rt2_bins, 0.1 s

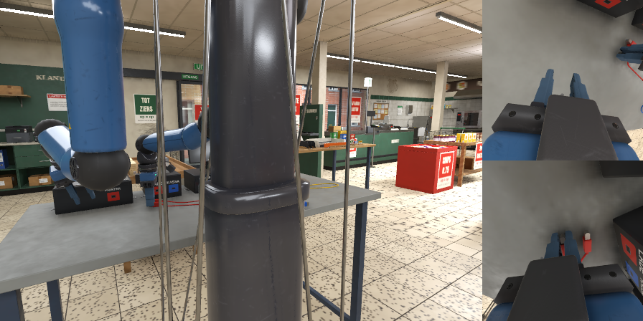R 538 60 19, 0 0 -100, 95 -30 0, 12. L 456 269 95, 34 -24 -91, 0 -97 26, 32. Base. Camera -471 221 320, 86 -48 -15, -49 -87 -1

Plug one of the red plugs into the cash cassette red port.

0 128 128 130 128 128 128 255 128 128 128 128 128 128 167 128 128 128
